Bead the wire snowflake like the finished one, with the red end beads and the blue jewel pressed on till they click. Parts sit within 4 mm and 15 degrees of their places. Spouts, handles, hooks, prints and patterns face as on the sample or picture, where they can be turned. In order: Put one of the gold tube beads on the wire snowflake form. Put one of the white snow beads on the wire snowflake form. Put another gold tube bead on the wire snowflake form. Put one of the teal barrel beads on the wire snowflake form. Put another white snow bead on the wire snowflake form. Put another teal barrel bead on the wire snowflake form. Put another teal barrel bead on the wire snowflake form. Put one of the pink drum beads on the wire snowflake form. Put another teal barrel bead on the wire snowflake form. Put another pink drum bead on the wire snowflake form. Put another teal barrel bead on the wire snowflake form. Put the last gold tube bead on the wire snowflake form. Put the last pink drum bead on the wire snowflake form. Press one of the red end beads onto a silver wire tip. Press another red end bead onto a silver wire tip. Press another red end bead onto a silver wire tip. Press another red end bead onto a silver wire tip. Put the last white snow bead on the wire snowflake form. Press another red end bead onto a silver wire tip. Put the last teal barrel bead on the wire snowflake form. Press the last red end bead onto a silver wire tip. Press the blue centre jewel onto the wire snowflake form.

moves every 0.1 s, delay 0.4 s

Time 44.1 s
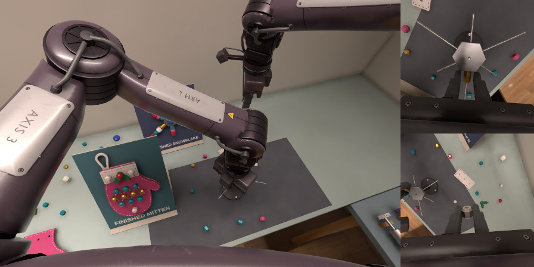C555 R536612355500600500513500599019e579517297 L525650304500600500574500433022e461544308 E502554

L488487510499491500507
L481488516498487501500
L476490521498484502500
L469492528498481501500
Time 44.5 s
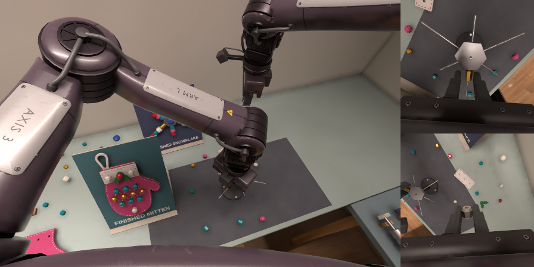C555 R536612355500600500513500599019e579517297 L524648305500600500575500434022e460543308 E502554

L463494533498479501500
L457495537498479501500
R499499498499500500500 L454496539498480501500e469497498
L451498537499482500500
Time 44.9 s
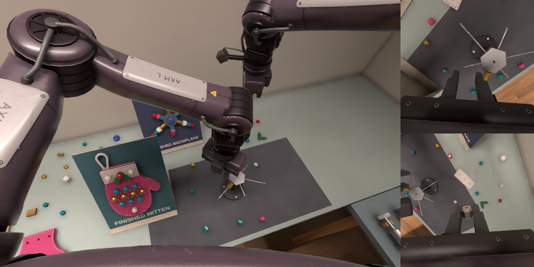C555 R536612355500600500513500599019e579517297 L516644313499600497587500451029e452540309 E502554

R499500497 L449499534500482500500
R497502492501499500500 L446499530501481500500
R493505484501496501500 L444500524501480500500
R487511471500491501500 L442502515501478500500
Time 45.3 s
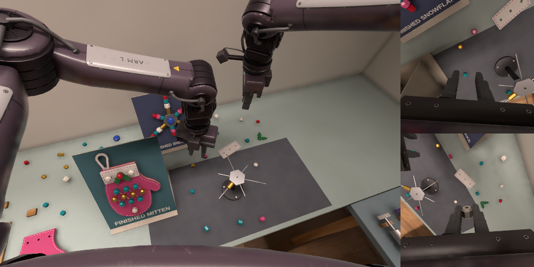C556 R537612355500600499513501599019e579517297 L497642330499600493598500481029e438540309 E502554

R483517459500487500500 L441503508502477501500e462502484
R479521451500482500500 L440504502502476501500e463501481
R478523448500478500500 L440506498502475501500
R478523448500477500500 L441508495501475501500
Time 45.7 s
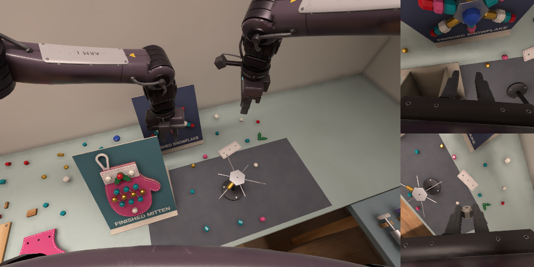C556 R534614350499600500509500600019e581517296 L473642342502600494599499511029e421540305 E502554

R478524448500476500500e489505507 L441510496501475501500
R479526448499476500500e485506509 L441512497501476501500
R481527448499476500500e481508510 L441513498501477501500
R482527450500477501500e477512511 L441514499501478501500
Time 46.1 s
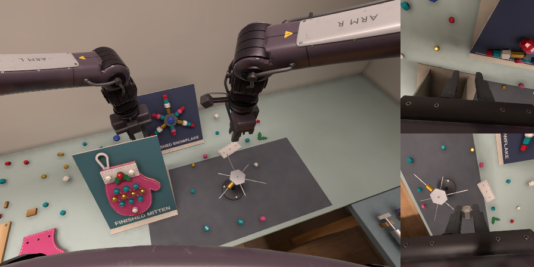C555 R526623330500600500480500598019e583518296 L446644343502600497588499547029e403541296 E502554

R483527452500479501500e475515512 L442514500500479501500
R486527458500484501500e474517511 L442515501500479501500
R491525467500488500500 L442516502500479501500
R497521480500492500500 L442517504501480501500
